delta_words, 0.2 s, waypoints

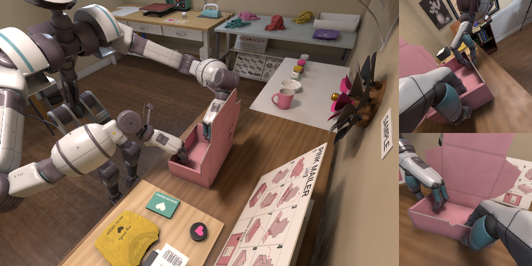R -119 658 604, 19 94 29, 85 -1 -52, 0, tips 21 49 152, 29 66 154, 6 69 153. L 19 657 710, -1 100 -4, 41 4 91, 19, tips 21 -38 152, 30 -77 153, 6 -79 153. Base. Camera 698, -4 67 74, 100 6 0

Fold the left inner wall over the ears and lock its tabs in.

R down 3 away 1 tipaway 0t503521492i500484493m500492496 L right 2 down 1 away 4 tipnear 8 cw 1 tipleft 4 close 17t502478493i500513496m500505498 B500500500
